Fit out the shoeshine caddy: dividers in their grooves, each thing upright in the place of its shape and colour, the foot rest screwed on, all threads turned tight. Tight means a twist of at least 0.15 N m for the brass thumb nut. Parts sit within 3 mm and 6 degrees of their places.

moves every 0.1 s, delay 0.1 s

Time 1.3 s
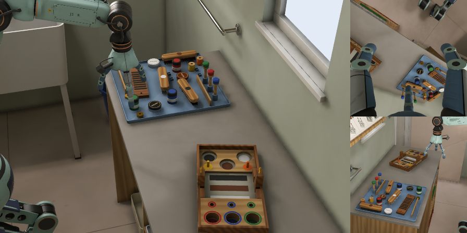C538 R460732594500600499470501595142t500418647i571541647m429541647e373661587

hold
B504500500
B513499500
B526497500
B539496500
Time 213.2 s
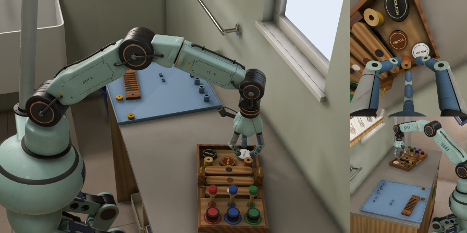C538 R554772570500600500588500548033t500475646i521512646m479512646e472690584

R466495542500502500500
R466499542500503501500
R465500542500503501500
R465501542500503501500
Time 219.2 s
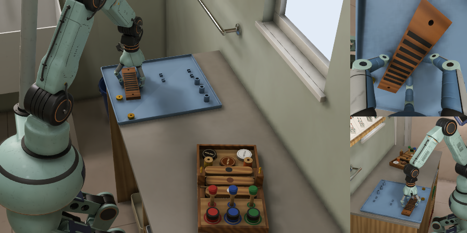C538 R458788689501600500598499517067t500455646i533522646m467522645e431667629

R503476496500497500500i496491499m504490499
R507465489500495500500
R512461478500493501500i497490498m503490498
R518466468500491501500
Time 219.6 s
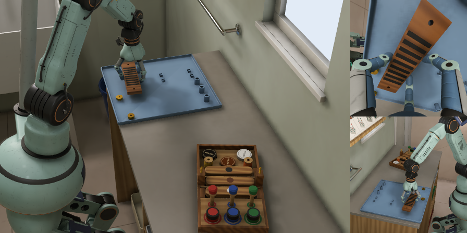C538 R459778687501600500598499522066t500454646i532521646m467521646e429663623

R523474461500490500500
R525481457500489500500i498490499m502490499
R527487455499488500500
R528491454499488500500
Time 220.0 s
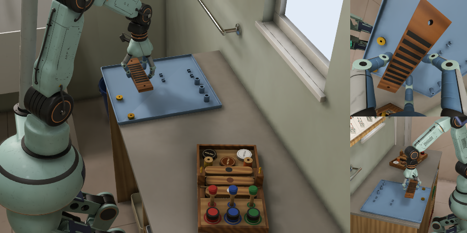C538 R468766670500600501593499536066t500454647i533521646m467520646e424658610

R527494454499488500500i499490499
R527495454499487499500
R528496453499486499500
R528496453499486499500
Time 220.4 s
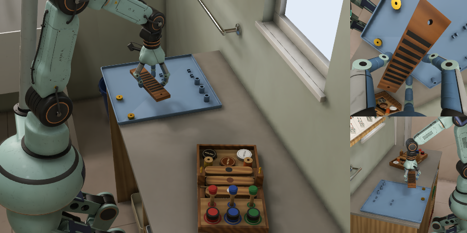C538 R480763650500600501585500553067t500453647i533520646m467520646e421656603

R528497453499486499500
R528497453499486500500
R528496453499486500500
R529496453499486499500
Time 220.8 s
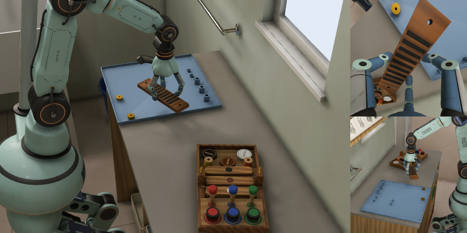C538 R492761629500600501571499570067t500453647i533520646m467520646e422656601

R529497453499485499500
R528497453498485499500
R528497452498486500500
R528496453499487500500
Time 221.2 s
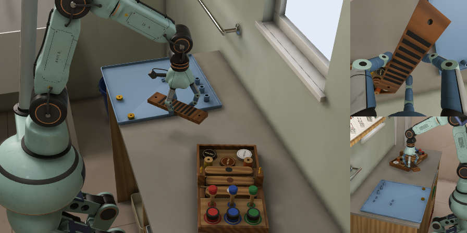C538 R505760609500600501554499584067t500453647i533520646m467520646e427658599

R529496452499486499500
R529497453499486499500
R528497453499487500500
R528497453499488500500
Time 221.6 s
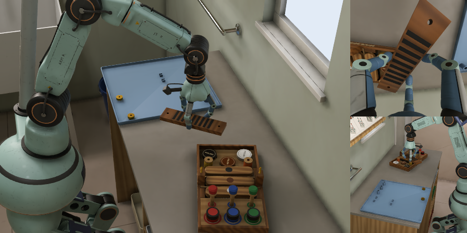C538 R517758588500600501535499594067t500453647i533520646m467520646e437661596

R529497452499488499500
R529497452499488499500
R528497452499489499500
R528499453499490500500
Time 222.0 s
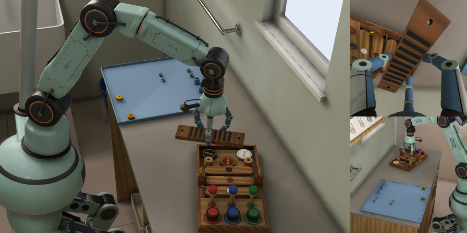C538 R529756567500600500517500598067t500453647i533520646m467520646e449668588

R526505456499491500500
R522513464499493499500
R515517475499495499500
R507516489
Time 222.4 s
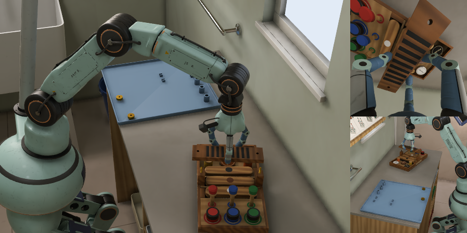C538 R540758549499600500504500600067t500453647i533520646m467520646e460678578

R502512498500499499500
hold
R500501500
hold
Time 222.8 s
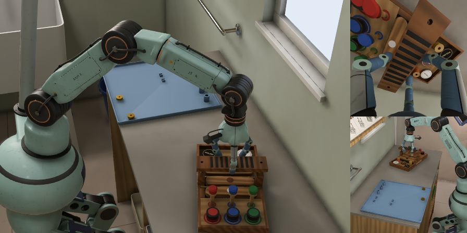C538 R542764546500600500501500600067t500453647i533520646m467520646e463681576

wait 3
R500501500
R500502500
R500502500501501501500
R499502501
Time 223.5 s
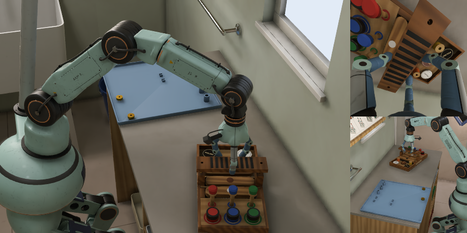C538 R542764546500600500501500600067t500453647i533520646m467520646e463681577

R500503500500500500500
R500503500
R500504500
R500505500
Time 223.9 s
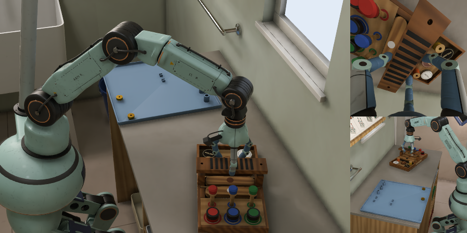C538 R542765546500600500502500600067t500453647i533520646m467520646e463681576

R500505500
R500505500
R500505500
R500505500
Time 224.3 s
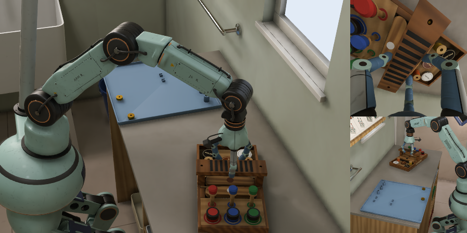C538 R542768546500600500502500600067t500453647i533520646m467520646e464682576

R500504500
R500504500
R500505500
R500505500
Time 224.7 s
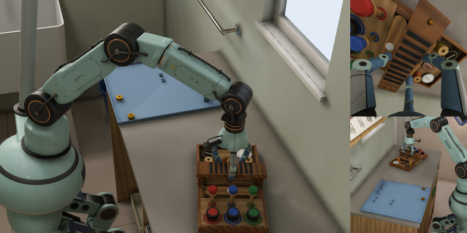C538 R542770546500600501502499600067t500453647i533520646m467520646e464683576

hold
R500500500
R500500500
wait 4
Rt500514498i497493499m502492499
Rt500507499i499496499m501496499
Rt500499500i501500500m499500500
Rt500498500i502501500m498501500
Rt500496500i504502500m496502500
Rt500492500i512506500m487506500
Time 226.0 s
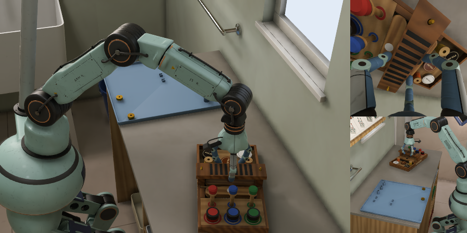C538 R542771546500600500502500600069t500451647i534521646m467521646e464683576

Rt500492500i513506500m486506500
Rt500498500i508504500m491504500
Rt500503500i503501500m497501500
R500494500
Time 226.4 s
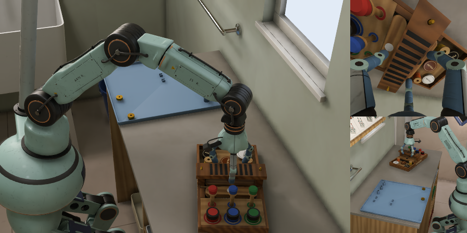C538 R542771546500600500502500600092t500444647i545527646m454527646e464683576

R499485500
R493479509
R482477522
R473482532
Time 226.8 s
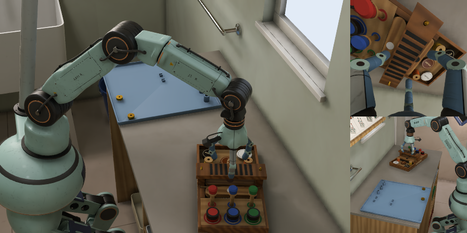C538 R541766547500600500502500600090t500447647i546527646m454527646e462680577

R468490538
R467498540
R467502541
R467502541
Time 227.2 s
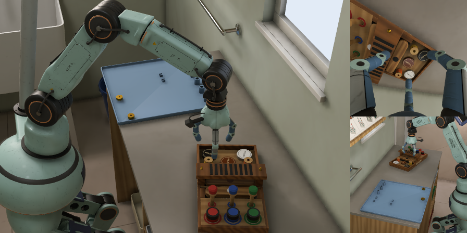C538 R528761563500600500502500600090t500447647i546527646m454527646e449668587

R466502540
R466502540500501501500
R467502540
R467503540
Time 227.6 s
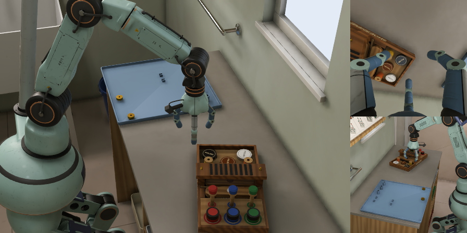C538 R513762581500600500502500600090t500447647i546527646m454527646e436661594

R467503540
R466502541
R467502540
R467502541
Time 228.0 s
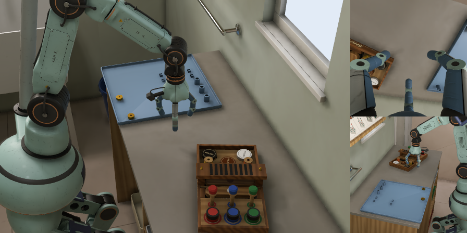C538 R498763599500600499503501600090t500447647i546527646m454527646e423656598

R467502540
R467502540501501500500
R467503540
R467503540
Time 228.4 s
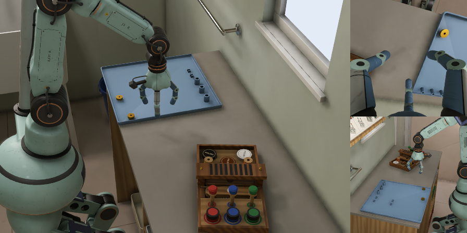C538 R484764616501600499503501600090t500447647i546527646m454527646e412654597

R468502540
R467502541
R467503541
R468504541
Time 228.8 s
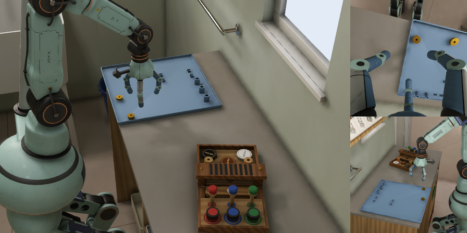C538 R469765634501600499504501600090t500447647i546527646m454527646e408653594

R467507541
R468512540
R470517539
R475523532
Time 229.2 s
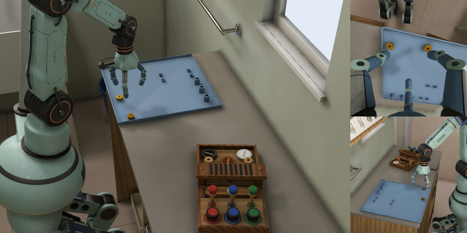C538 R454768652502600499504500600090t500447647i546527646m454527646e412654595

R483529522
R490527513501501501500
R496520506
R499511502
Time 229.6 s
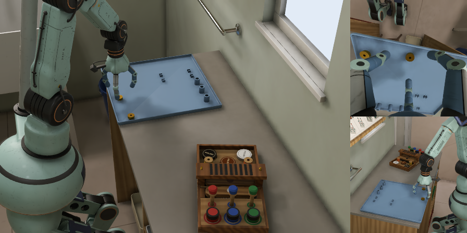C538 R446779662501600500504500600090t500447647i546527646m454527646e419656605

R500504500
hold
hold
hold
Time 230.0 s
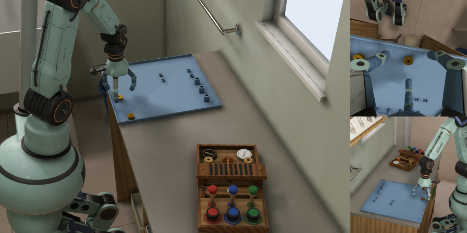C538 R446782662501600500504500600090t500447647i546527646m454527646e420656607

Rt500507500i493496500m506496500
R501501500t500512500i489494500m511493500
Rt500512500i489494500
Rt500512500i490494500m510494500
Rt500512500i490494500m510494500
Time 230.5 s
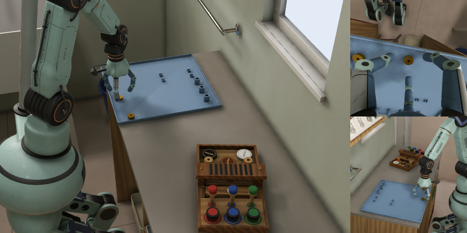C538 R446783662501600500504500600067t500459647i536521646m464521646e420656608

Rt500512500i490494500m510494500
Rt500505500i491495500m510495500
Rt500505500i496498500m504498500
Ri497498500m504498500
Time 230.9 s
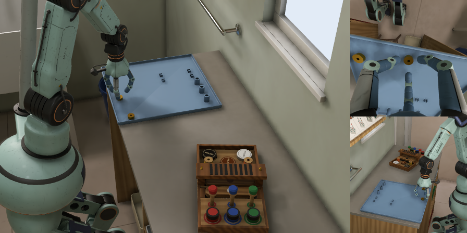C538 R446783662501600500504500600042t500471647i525514646m475514646e420656608

Rt500505499i497498499m503498499
Rt500501500i500499500m500499500
Ri499499500m500499500
R500501500m500500501
hold
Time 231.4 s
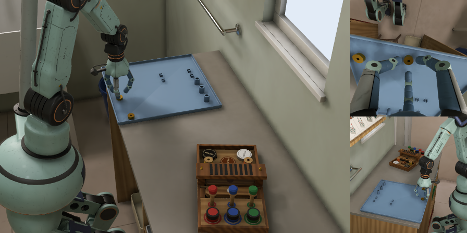C538 R446783662501600500504500600036t500474647i523513646m477513646e420656608

hold
R500501500
hold
hold
hold
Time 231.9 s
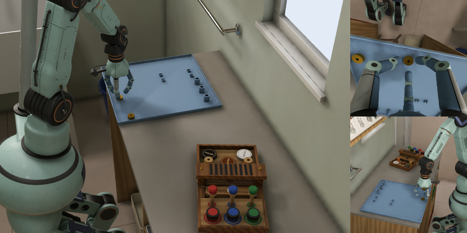C538 R446783663501600500504500600036t500474647i522513646m477513647e421657608

R500501500
R500502500
R500505500
R499507500
R499509500
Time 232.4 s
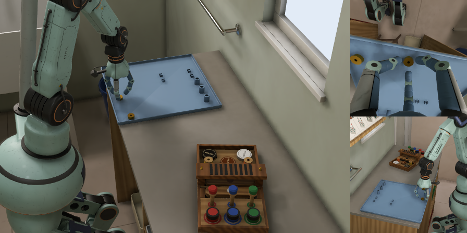C538 R446785662501600500504500600036t500474647i522513646m477513647e421657609

R500509500500499500500
R500507500
R500504500
hold
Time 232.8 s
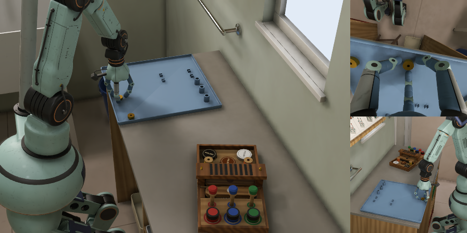C538 R446788663501600500504500600036t500474647i522513646m477513647e423658611

hold
Rt500501500m502499500
Rt500511500i491495501m510495500
Rt500504499i496498499m505497498
Rt500505500i496498500m505497500
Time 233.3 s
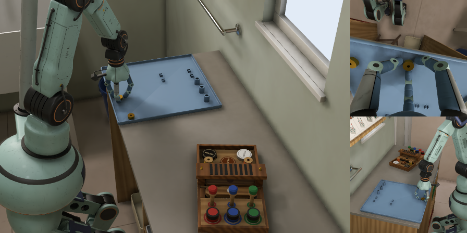C538 R446788663501600500504500600026t500480647i519511647m482511647e423658612

Rt500502499i498499499m502499499
Rt500506498i494497498m506496498
Rt500505498
R500495500m506496497
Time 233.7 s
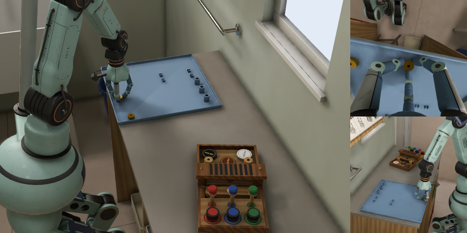C538 R446788663501600500504500600021t500481646i516510646m484510647e423658612

R500488500t500505498i494496497m507496497
R503477496500499500500t500506498i493496497m508495496
R506465490500497500500
R512462480500495500500
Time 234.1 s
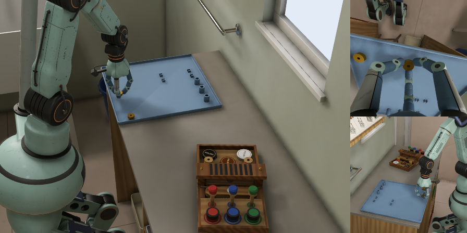C538 R447781661501600500502500600020t500482646i516509646m485509646e420656607

R519466470500495501500t500507497i492495496m509494496
R524473462499494501500t500508496i491494495m510493495
R526480458499493500500t500509496i490494495
R527486456499493499500
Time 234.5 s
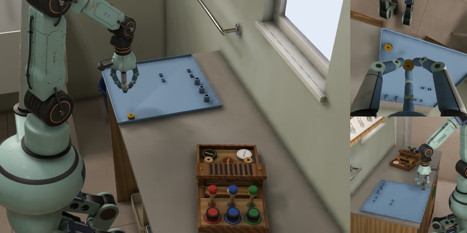C538 R455767647500600501493499600020t500482646i516509646m485509646e411653594

R528491455499493499500
R529493454499493500500
R529495454499492500500
R529496454499492499500
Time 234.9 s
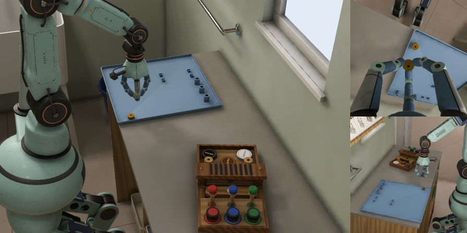C538 R467762627499600501483499598020t500482646i515509646m485509646e403653592

R529496454498492499500
R529496453498491499500
R530496454499491499500
R529496453499492499500
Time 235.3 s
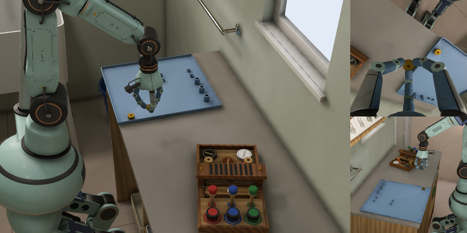C538 R480760607500600501470499595020t500482646i515509646m485509646e405653596

R529497453498492499500
R529497453498492500500
R530496453499492500500
R530496453499492499500
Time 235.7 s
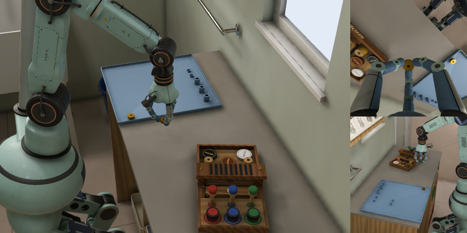C538 R492759587499600501458499591020t500482646i515509646m485509646e415654598

R529497453499492499500
R530497453499493500500
R530496453498493500500
R530498452498493499500
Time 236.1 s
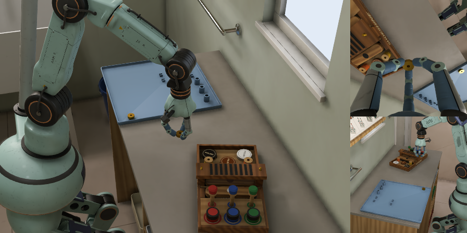C538 R505757566499600501448499586020t500482646i515509646m485509646e429658593

R529500453499494499500
R526505457499495500500
R522513464499496500500i491494496m510492494
R515517476499497499500
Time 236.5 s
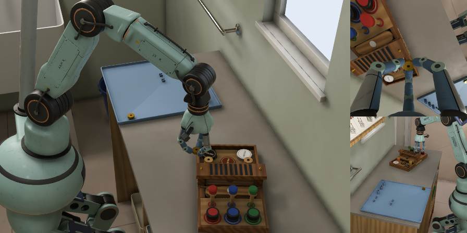C538 R517757547499600500441500581020t500482646i515509646m485509646e442664585

R507517489
R501511498
R500505500
hold
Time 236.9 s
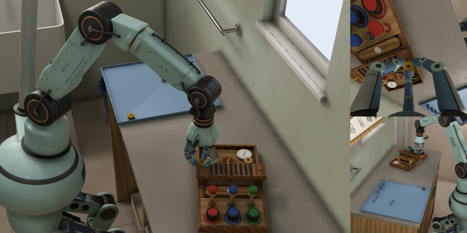C538 R520763543500600499439500579020t500482646i516509646m485509646e448668580

R500501500
hold
hold
hold
R500501500
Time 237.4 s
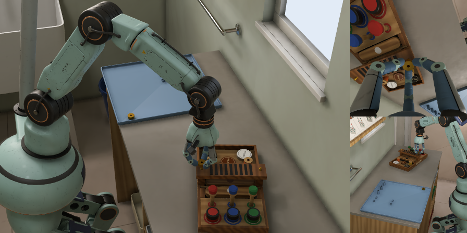C538 R520764543500600499439501579020t500482646i516509646m485509646e448668580

R500502501501499500500
R500503501
R500503500
R500503500
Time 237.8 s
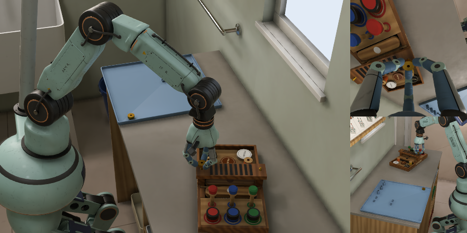C538 R520765543500600500439500579020t500482646i516509646m485509646e448668580

R500503500
R500503500
R500504500
R500505500
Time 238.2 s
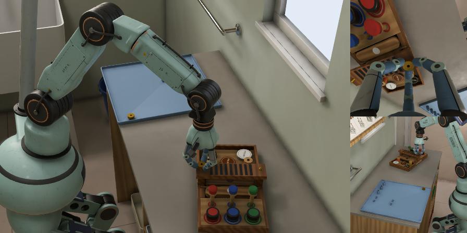C538 R520766543500600500439500579020t500482646i516509646m485509646e448669580

R500505500
R500500500
hold
hold
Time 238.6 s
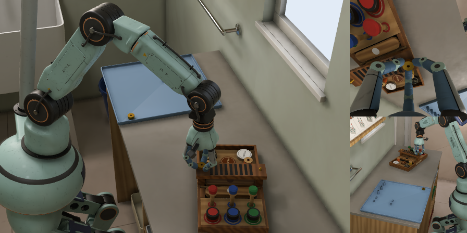C538 R520767543500600500439500579020t500482646i515509646m485509646e449669580

hold
Ri492494496m509492495
hold
R500500500500501500500
R500500500500508501500
R500500500500516501500
R501500500500526500500
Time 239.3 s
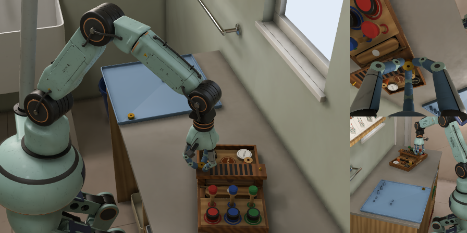C538 R520767543499600500445500584020t500482646i516508646m485509646e449669580

R500500500500536500500
R500500500500544500500t500508497i493495497m507493496
R501500500500549500500t500509496i492495496m508492495
R501500500500553500500i491494496m509492495
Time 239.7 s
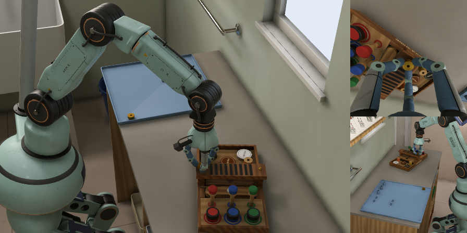C538 R520767543499600500500500600020t500481646i516508646m485509646e449669580

R500501499500553500500
R500501499500553500500
R500500499500553500500
R500500499500553501500
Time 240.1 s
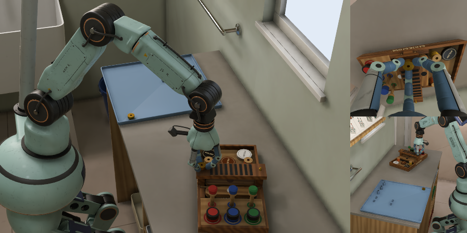C538 R520767543500600500572500569020t500482646i516508646m485509646e449669580

R500500499500553501500
R499501499500553500500
R499501499500553500500
R499500499500553500500
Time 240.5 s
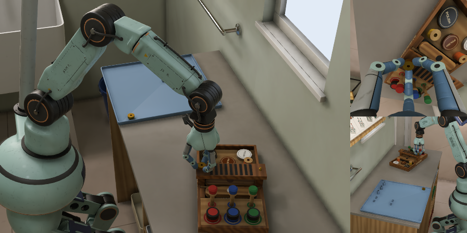C538 R520767543499600500600501496020t500482646i516508646m485509646e449669580

R499500499500553500500
R499501500500553500500
R499501500500553500500
R499500500500553500500
